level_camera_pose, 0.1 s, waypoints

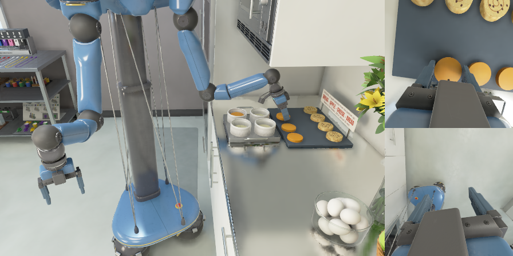R -429 635 669, 0 100 0, -89 0 -46, 94. L 464 634 1233, 41 91 1, 1 0 -100, 66. Base. Camera 680, -1 50 87, 100 1 0
R393659417500600500411500454094 L616659558541591501501500400066 B500500500

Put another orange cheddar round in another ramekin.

L613653553541591501501500400064
